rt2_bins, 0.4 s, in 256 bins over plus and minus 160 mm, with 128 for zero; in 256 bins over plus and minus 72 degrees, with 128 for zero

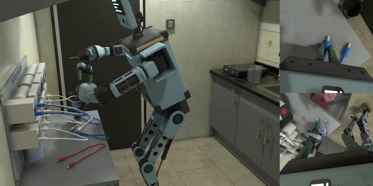R 419 -248 983, 6 61 -79, -68 -55 -48, 98. L 495 -62 795, 22 -28 -93, -79 -61 0, 14. Base. Camera 522 1756 1532, -23 -92 -31, -97 25 -1

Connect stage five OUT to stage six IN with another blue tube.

0 128 128 128 128 128 128 23 129 128 131 128 128 128 255 128 128 128
